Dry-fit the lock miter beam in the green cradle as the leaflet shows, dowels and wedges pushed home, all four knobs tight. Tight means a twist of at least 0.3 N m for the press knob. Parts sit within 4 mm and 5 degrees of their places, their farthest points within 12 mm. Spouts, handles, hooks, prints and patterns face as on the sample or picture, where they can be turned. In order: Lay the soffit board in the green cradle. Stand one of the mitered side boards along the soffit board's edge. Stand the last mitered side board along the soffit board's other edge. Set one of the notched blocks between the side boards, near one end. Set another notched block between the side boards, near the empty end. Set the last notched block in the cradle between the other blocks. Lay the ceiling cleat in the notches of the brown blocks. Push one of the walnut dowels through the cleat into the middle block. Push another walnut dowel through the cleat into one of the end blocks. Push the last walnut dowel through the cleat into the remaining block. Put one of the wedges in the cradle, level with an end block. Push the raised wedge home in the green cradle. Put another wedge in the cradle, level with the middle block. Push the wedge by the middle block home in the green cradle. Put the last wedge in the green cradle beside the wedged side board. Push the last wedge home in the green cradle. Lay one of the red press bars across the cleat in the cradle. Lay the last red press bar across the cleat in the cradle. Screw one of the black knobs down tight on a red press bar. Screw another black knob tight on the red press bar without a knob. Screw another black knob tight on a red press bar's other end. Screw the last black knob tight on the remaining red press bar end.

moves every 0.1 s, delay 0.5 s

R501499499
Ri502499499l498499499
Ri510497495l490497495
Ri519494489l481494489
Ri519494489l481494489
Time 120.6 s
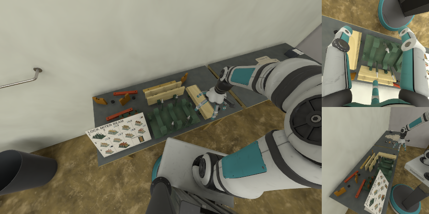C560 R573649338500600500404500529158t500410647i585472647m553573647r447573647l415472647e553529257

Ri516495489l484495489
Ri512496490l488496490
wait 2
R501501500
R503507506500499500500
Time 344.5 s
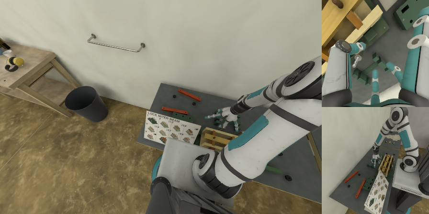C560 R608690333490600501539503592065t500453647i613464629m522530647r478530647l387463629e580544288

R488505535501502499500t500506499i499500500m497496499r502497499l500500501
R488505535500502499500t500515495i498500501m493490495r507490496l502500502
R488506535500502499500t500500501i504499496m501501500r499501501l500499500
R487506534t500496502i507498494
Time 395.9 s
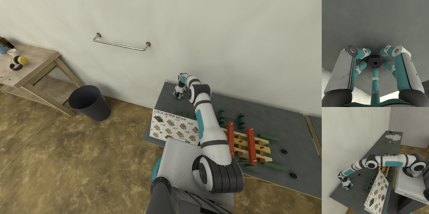C560 R544734421500600500406500533046t500469647i530491647m518525647r482525646l471491647e547616334

Rt500527482i465511474m478470474r522470474l535511474
R501494498t500527482i465511474m478470473l534511474
R501486498t500528481i463511471m476468470r524469472l536511472
R506477493500499500500t500528481i462510470m476466468r524468470l537512471
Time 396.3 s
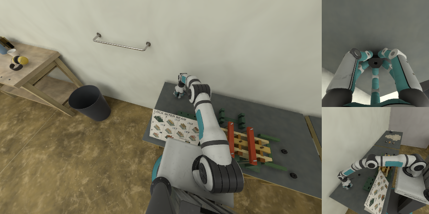C560 R544734421500600500406500533033t500476648i523493648m515520648r485520648l477492648e547616334

R513471484500498500500i461510469r525468469l537512470
R521468475500495500500t500528480
R525469469500492500500m475466467
R529472465500491500500
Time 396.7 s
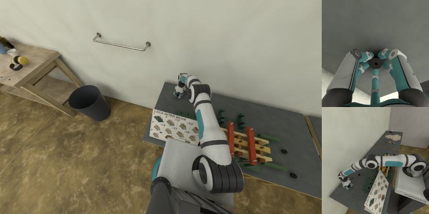C560 R544733420500600500406500533030t500479646i522494646m514519647r486519646l479494646e547613334

R529474464499490500500
R530475464499490500500
R530476464500490500500
R531477463500490500500
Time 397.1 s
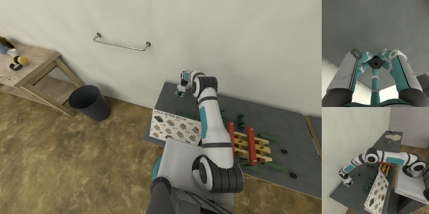C560 R551721413500600500404500528030t500479646i522494646m515519646r486519646l480494646e551593331

R531478463499490500500
R531478463499490499500
R531479462499490499500
R531479462500491500500
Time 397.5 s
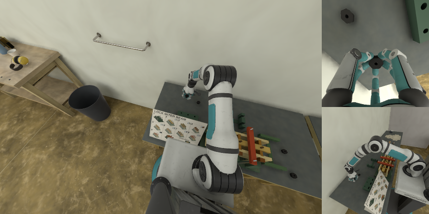C560 R563710399500600500401499514030t500479646i522494646m515519646r486519646l480494646e558575323

R532479463500491500500
R532479463499490500500t500528481m474467467r525469470l536511471
R531480463499490500500
R531480462499490500500
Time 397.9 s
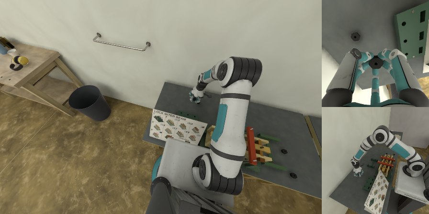C560 R576701383500600500400500499030t500479646i522494646m515519646r486519646l480494646e564561314

R531481462500490500500
R532481462500490500500
R532481462499490500500
R532482462499490499500
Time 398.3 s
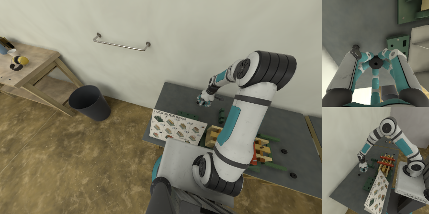C560 R589693368500600500401500484030t500479646i522494646m514519646r486519646l480494645e569551303

R532483462500490499500
R532485461500490500500
R532486460499491500500i461510469r526469470l536512472
R531491462499492500500
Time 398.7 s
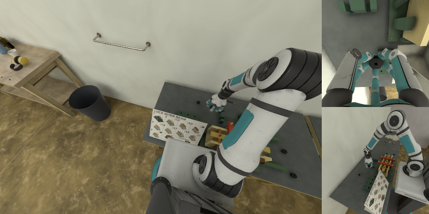C560 R604684350499600500405499468030t500479646i522494646m514519646r486519646l480494645e573544291

R529498465499494500500
R521505474500497499500
R511511486500499499500
R503511495
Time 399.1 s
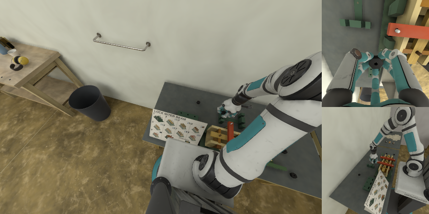C560 R616678336499600500410500456030t500479646i522494646m514519646r486519646l480494645e576539280

R500506499
hold
hold
hold
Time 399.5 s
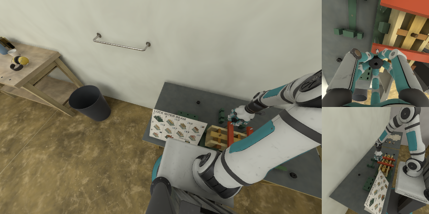C560 R626678323500600500414500450030t500479646i522494646m515519646r487519646l480494646e580539276

hold
hold
R499500499
Rt501527482i461510468m473467466r527469469l536511472
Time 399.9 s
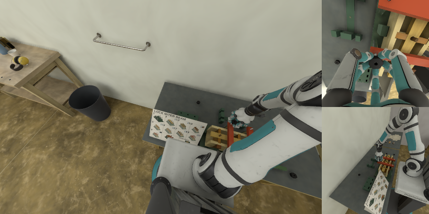C560 R627681323500600500414500450030t500479646i522494646m515519646r487519646l480494646e581540277

R499500499
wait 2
R500500499
R500502499500500501500
R500504500
R500505499
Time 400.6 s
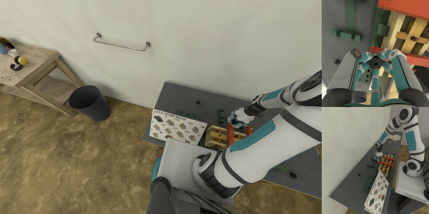C560 R627681323500600500414500450030t500479646i522494646m514519646r487520646l480494646e581540277

R500505499
R499504499
R499505499
R499505499
R499505499
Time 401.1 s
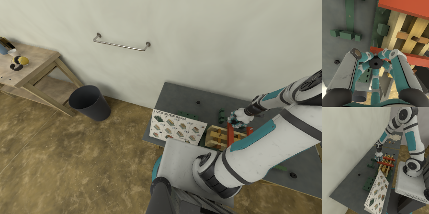C560 R627683323499600500414499450030t500479646i522494646m514519646r487520646l480494646e582541278

R499504499
R499503498
R499502498
hold
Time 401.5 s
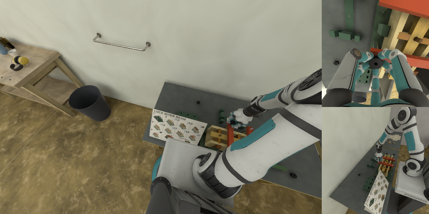C560 R627685323499600500414499450030t500479646i522494646m514519646r487519646l480494646e583542280

hold
R499501498500522500500
R499501498499544500500
R499500498499553500500t501528482m472468466r527470469l536510473
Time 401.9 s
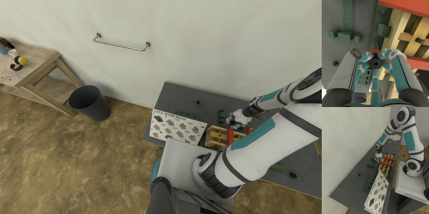C560 R627686323499600500414499450030t500479646i522494646m514519646r487519646l479494646e584542280

R498499498500554500500
R498499498500555500500
R498499499500554500500
R498499499499554500500
R499499499499554500500
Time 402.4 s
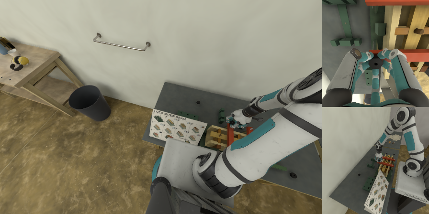C560 R627686323499600499400499497030t500479646i522493646m514519646r487519646l479494646e584542280

R499499499499554500500
R499499499500554499500
R499499500500554499500
R499499500500554500500
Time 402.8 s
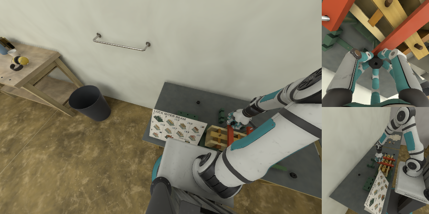C560 R627686323499600500421499561030t500479646i522493646m514519646r487519646l479493646e583542280

R499498500499554500500
R499498500499554500500
R499499500500553500500
R500498500500553499500
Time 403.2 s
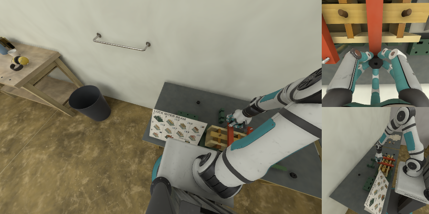C560 R627686323499600499489500599030t500479646i522493646m514519646r487519646l479493646e583542280

R500498500499554499500
R500498500499554500500
R500498500500554500500
R500498500500554499500
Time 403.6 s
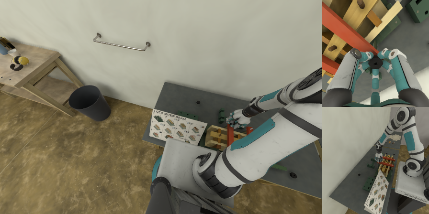C560 R626686323499600499570501572030t500478646i522493646m514519646r487519646l479493646e584542280

R500498499500553499500
R501498499500553500500
R501498499500554500500
R500498499499554500500
